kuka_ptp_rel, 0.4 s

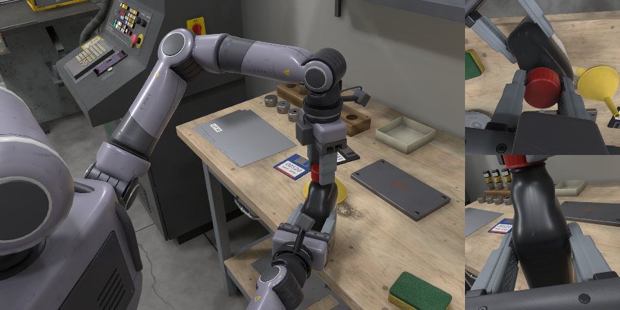R joints 78 -18 -92 60 -41 1 -59, 436 340 135, 18 98 -9, 98 -18 -1, 55. L joints -27 136 30 86 -50 88 50, 442 375 221, 0 0 -100, -52 86 0, 38. Torso joints 359. Camera 492 -291 712, -27 79 -55, 96 26 -10

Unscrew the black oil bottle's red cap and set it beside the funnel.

R: PTP_REL {A1 0.06, A2 0.00, A3 -0.06, A4 0.03, A5 0.03, A6 -0.05, A7 0.05}
R: GRIP(51.0)
L: PTP_REL {A1 0.09, A2 -0.45, A3 0.25, A4 0.03, A5 -0.05, A6 0.27, A7 44.71}
L: GRIP(28.1)
